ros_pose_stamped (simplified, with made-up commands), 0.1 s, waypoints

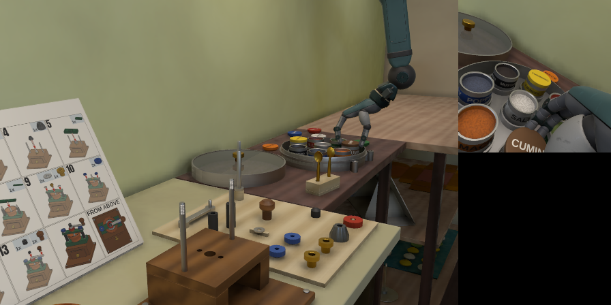R 465 115 918, 3 26 -96, 99 -12 0, 45, tips 15 16 124, 25 75 125, 6 76 124. Base. Camera 160 1484 1250, 45 -86 -26, -89 -46 -1
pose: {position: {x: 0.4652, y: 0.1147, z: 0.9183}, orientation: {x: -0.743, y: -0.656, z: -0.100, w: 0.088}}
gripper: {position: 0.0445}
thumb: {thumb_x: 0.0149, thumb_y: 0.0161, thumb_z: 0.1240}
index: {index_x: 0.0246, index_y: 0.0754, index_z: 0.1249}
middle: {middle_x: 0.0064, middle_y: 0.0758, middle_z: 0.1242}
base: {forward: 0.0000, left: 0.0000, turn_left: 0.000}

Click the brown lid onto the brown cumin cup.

pose: {position: {x: 0.4645, y: 0.1138, z: 0.9230}, orientation: {x: -0.743, y: -0.657, z: -0.098, w: 0.085}}
gripper: {position: 0.0297}
thumb: {thumb_x: 0.0189, thumb_y: 0.0587, thumb_z: 0.1092}
index: {index_x: 0.0218, index_y: 0.0537, index_z: 0.1193}
middle: {middle_x: 0.0058, middle_y: 0.0557, middle_z: 0.1180}
base: {forward: 0.0009, left: 0.0000, turn_left: 0.000}
